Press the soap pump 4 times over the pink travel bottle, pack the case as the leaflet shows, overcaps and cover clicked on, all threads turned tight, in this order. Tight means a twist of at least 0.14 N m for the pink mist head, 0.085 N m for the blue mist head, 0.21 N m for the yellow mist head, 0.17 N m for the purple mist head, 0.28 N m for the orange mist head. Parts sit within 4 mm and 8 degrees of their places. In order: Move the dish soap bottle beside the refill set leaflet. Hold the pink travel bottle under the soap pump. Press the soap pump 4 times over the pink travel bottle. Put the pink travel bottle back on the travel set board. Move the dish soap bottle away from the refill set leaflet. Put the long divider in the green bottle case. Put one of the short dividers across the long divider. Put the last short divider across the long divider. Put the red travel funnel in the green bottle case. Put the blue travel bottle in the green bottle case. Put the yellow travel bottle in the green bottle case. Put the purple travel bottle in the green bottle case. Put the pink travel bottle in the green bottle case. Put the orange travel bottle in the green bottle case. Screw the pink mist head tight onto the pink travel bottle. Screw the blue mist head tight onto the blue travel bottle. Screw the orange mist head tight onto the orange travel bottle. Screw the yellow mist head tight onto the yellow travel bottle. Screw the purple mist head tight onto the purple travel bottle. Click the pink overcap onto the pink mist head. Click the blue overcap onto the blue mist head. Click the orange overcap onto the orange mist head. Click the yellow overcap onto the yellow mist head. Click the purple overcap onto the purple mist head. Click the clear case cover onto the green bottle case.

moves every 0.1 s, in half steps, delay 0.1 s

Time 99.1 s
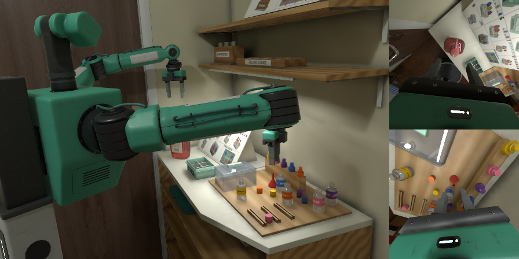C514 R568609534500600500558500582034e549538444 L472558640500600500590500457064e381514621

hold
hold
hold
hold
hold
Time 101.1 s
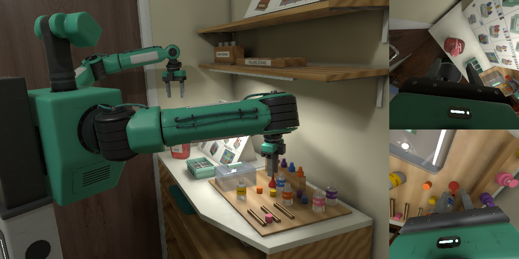C514 R567621536500600500557500582034e549543446 L472558640500600500590500457064e381514621

hold
hold
hold
hold
R498498498500500500497
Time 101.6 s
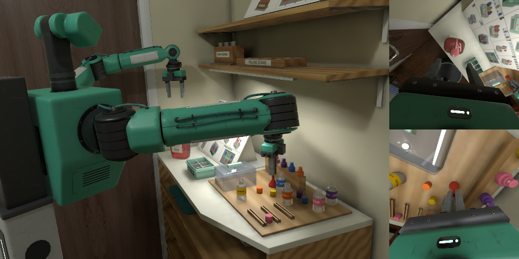C514 R567622536500600500557500582008e549543446 L472558640500600500590500457064e381514621

hold
hold
hold
R498476500
R496452499
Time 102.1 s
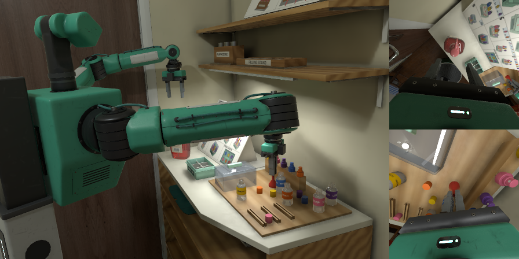C514 R567620536500600500557500582007e549542446 L472558640500600500590500457064e381514621

R493424505
R485408514
R458422543
R430446571
R415468586e487480585
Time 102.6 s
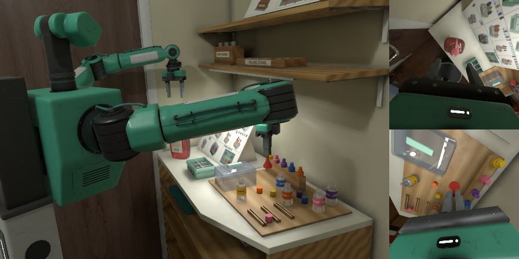C514 R559601545500600500557500582007e548534452 L472558639500600500590500457064e381514621

R411482590500500498500e482484588
R402490582e478488586
R392498568
R386506555
R383514542
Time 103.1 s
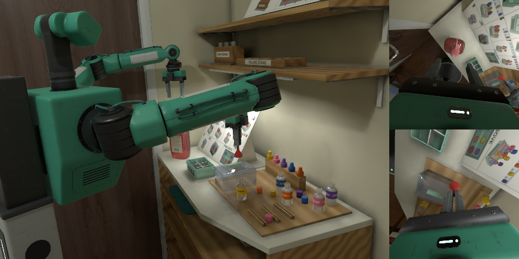C514 R531599566501600500558500582007e542531473 L472558640500600500590500457064e381514621

R379520529
R379524517
R388526510
R403524507
R436524503
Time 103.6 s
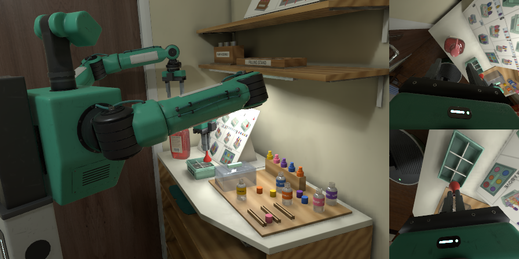C514 R500606571501600500558500582007e536532487 L472558640500600500590500457064e381514621

R467522502
R488514500
R496504497
hold
hold
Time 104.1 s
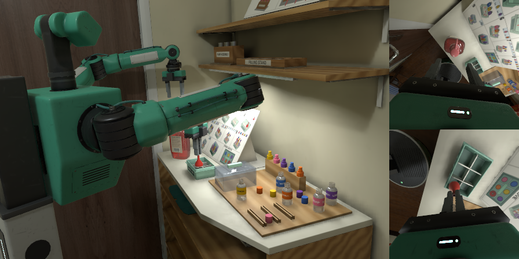C514 R495610572500600500558500582007e535534489 L472558640500600500590500457064e381514621

hold
hold
hold
hold
hold
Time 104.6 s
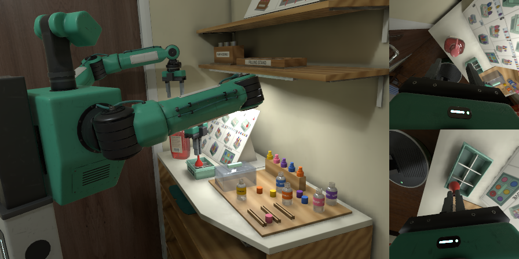C514 R495610572500600500557500582007e535534489 L472558640500600500590500457064e381514621

R501498496
hold
R501498496
hold
hold
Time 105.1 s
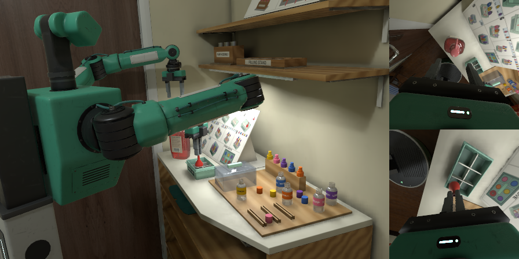C514 R496610571500600500557500582007e536534489 L472558640500600500590500457064e381514621

R498510500500500498500
R496520501
R496524499500500498500e494508513
R498524500
R498528498
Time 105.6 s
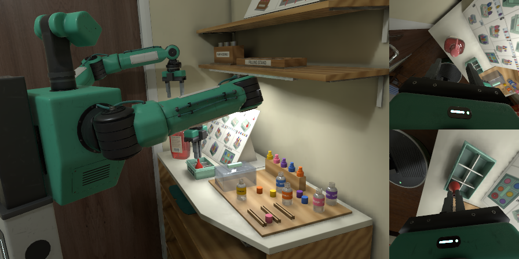C514 R495615572502600500557499582007e535536491 L472558640500600500590500457064e381514621

R501532496
R500528498
R498522498
R498518498
R498514498
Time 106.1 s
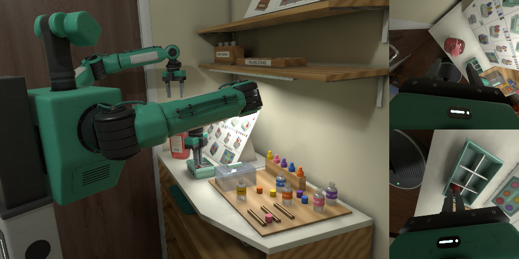C514 R495622572502600500557499582007e535540492 L472558640500600500590500457064e381514621

R500506498
hold
hold
R498500498500500500512
R498496498
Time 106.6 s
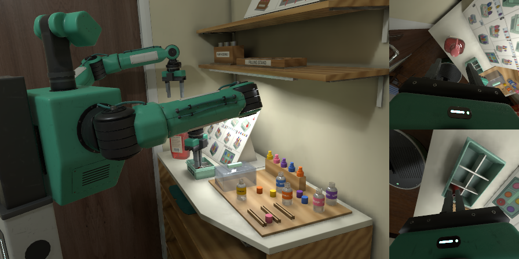C514 R495623572502600500557499582014e535540492 L472558640500600500590500457064e381514621

R500480498
R505460495500500500521
R528452479
R558452460
R583458446
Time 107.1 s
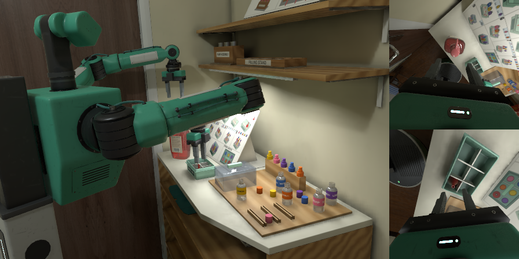C514 R502614568502600500557499582040e538535485 L472558640500600500590500457064e381514621

R597464438
R601468435
R601472435e525492415
R601478435500500502500e520494420
R602484433e516500424
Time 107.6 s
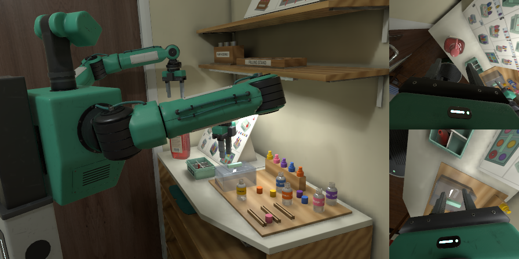C514 R530606551501600500557499582040e546532460 L472558640500600500590500457064e381514621

R603490433e511502427
R603494433
R602496433
R601500435
R592502441
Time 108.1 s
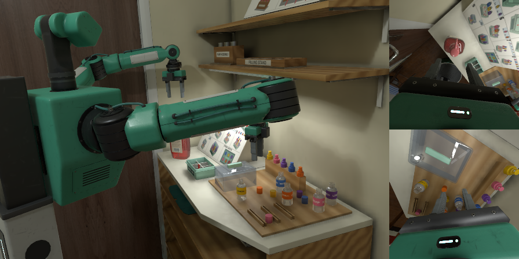C514 R559605533500600500557499582040e548534440 L472558640500600500590500457064e381514621

R578502451498500500500
R555502463
R535500476500500500500
R516498489
R503498496
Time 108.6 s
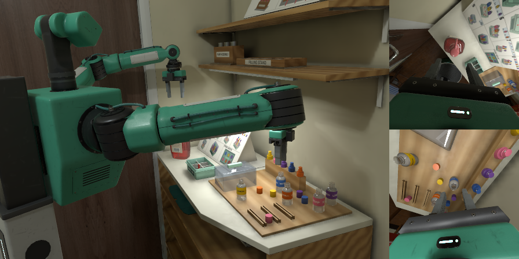C514 R573605524500600500557500582040e548536434 L472558640500600500590500457064e381514621

hold
hold
hold
hold
hold
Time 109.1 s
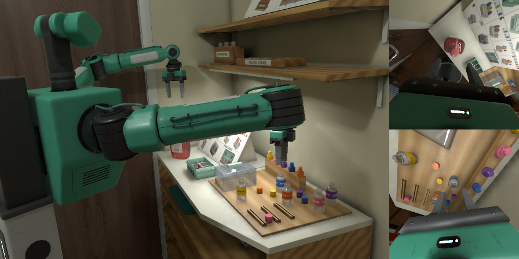C514 R573606524500600500557500582040e548536434 L472558640500600500590500457064e381514621

hold
hold
R496496501
hold
hold
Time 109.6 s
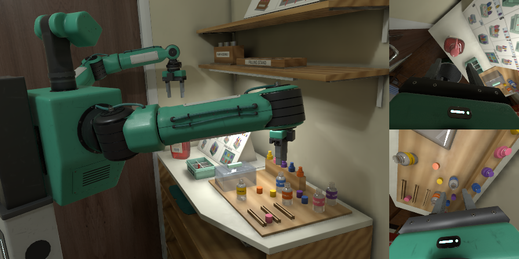C514 R572605524500600500557500582040e548536434 L472558640500600500590500457064e381514621

R498498500
hold
R498502500
R498516498
R499532496
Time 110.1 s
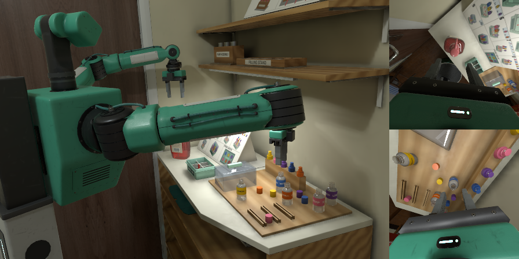C514 R573607525500600500557500582040e549537435 L472558640500600500590500457064e381514621

R499542496e502512511
R498544498
R496536499
R496526497
R498510500
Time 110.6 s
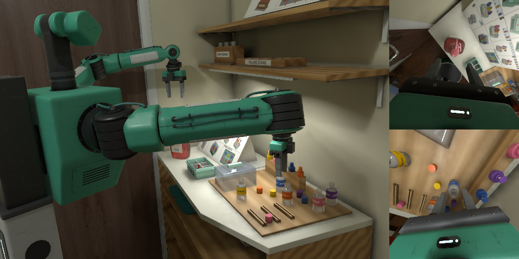C514 R572618524500600500557500582040e549540436 L472558640500600500590500457064e381514621

hold
hold
R498498498500500500473
hold
hold
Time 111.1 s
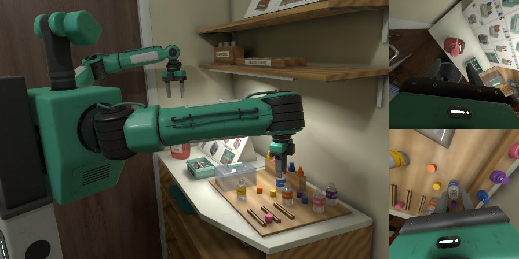C514 R573618524500600500557500582018e549541436 L472558640500600500590500457064e381514621

hold
hold
R498498500500500500493
R498498500500500500504
hold
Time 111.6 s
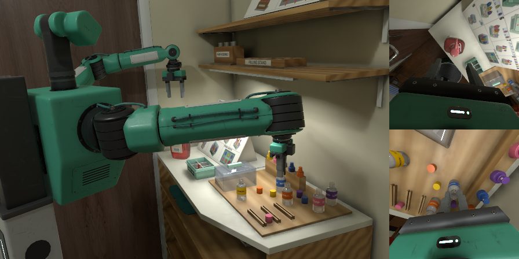C514 R573618524500600500557500582018e549541436 L472558640500600500590500457064e381514621

hold
hold
hold
R496478499
R488460500
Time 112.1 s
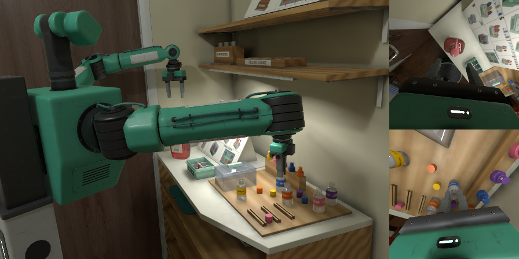C514 R572617524500600500557500582018e549540435 L472558640500600500590500457064e381514621

R460450499
R427448499
R404444501
R396442504
R394442513e496468511
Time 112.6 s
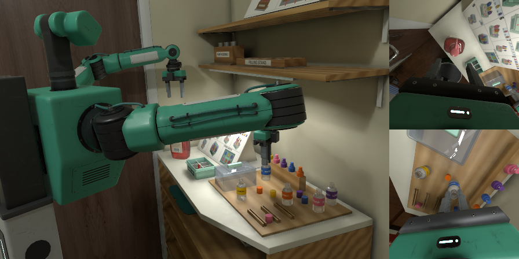C514 R553603524501600500557500582018e548534431 L472558640500600500590500457064e381514621

R395448528e496464532
R403456552
R414464574
R427474590500500500500
R437482602
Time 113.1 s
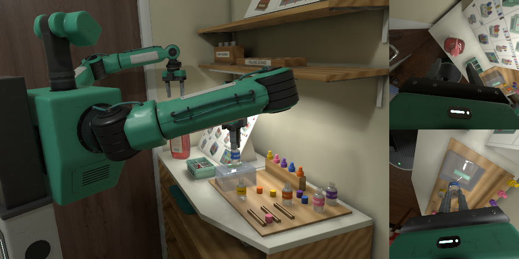C514 R528592540500600499557500582018e547526449 L472558640500600500590500457064e381514621

R442486605
R442486605e469488614
R442486605
R444486606502500498500
R445486604
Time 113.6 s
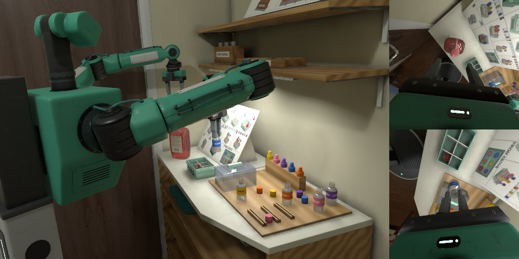C514 R513589570500600499557501582018e537523480 L472558640500600500590500457064e381514621

R445488604
R447502600
R451520591
R469548559
R488570524
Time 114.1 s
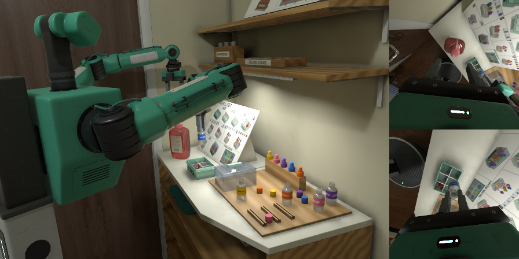C514 R499593595500600499557501582018e523528505 L472558640500600500590500457064e381514621

R502564502
R503540496
R501518496
hold
hold
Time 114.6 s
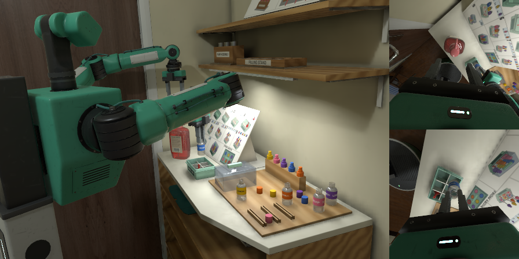C514 R499603596500600500557500582018e523534506 L472558640500600500590500457064e381514621

hold
hold
hold
hold
hold
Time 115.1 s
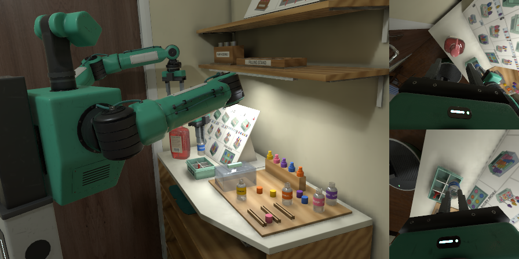C514 R499603596500600500557500582018e523534506 L472558640500600500590500457064e381514621

hold
R501498496
R501498494
hold
hold
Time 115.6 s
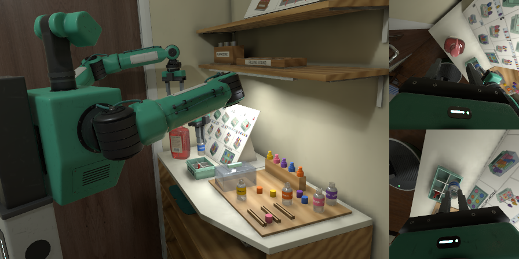C514 R499603596500600500557500582018e523533506 L472558640500600500590500457064e381514621

hold
R498510498
R498522498500500498500
R499526496
R500524498
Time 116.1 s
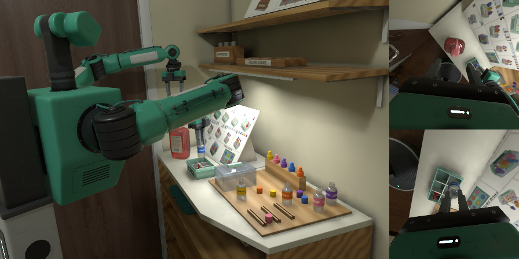C514 R499607596501600500558500582018e523535506 L472558640500600500590500457064e381514621

R500524498
R499524496
R499528496
R500532498
R500528498
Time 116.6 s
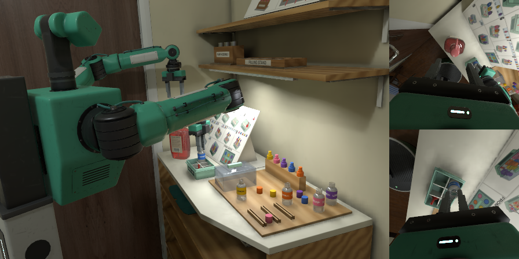C514 R499615596501600500557499582018e523540507 L472558640500600500590500457064e381514621

R501522496
R501516496
R500512498
R498506498
hold
